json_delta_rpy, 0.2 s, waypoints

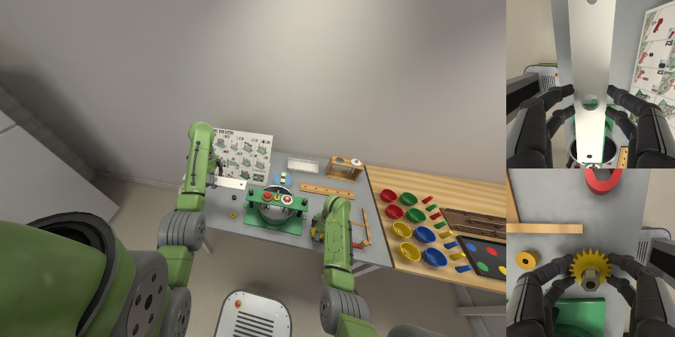R 469 -216 18, 0 1 -100, -100 0 0, 48, tips 18 -32 146, 18 32 146, -18 32 146, -18 -32 146. L 522 290 226, 0 0 -100, 100 1 0, 44, tips 19 29 146, 18 -30 146, -18 -30 146, -18 30 146. Base. Camera 111 17 829, 64 14 -75, 22 -98 0

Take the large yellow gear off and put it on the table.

{"right": {"position": {"x": 0.0, "y": 0.0, "z": -3.6}, "rotation": {"roll": -0.1, "pitch": -0.3, "yaw": 0.0}, "grip": 0.27, "thumb": {"thumb_x": 0.0, "thumb_y": 17.8, "thumb_z": -4.5}, "index": {"index_x": 0.0, "index_y": -26.7, "index_z": -7.4}, "middle": {"middle_x": 0.0, "middle_y": -25.1, "middle_z": -7.5}, "ring": {"ring_x": 0.0, "ring_y": 25.2, "ring_z": -7.5}}, "left": {"position": {"x": -0.4, "y": 0.0, "z": 0.6}, "grip": 0.23, "thumb": {"thumb_x": -0.1, "thumb_y": -21.9, "thumb_z": -7.5}, "index": {"index_x": 0.0, "index_y": 31.3, "index_z": -11.5}, "middle": {"middle_x": 0.0, "middle_y": 31.2, "middle_z": -11.5}, "ring": {"ring_x": 0.0, "ring_y": -30.0, "ring_z": -11.0}}}
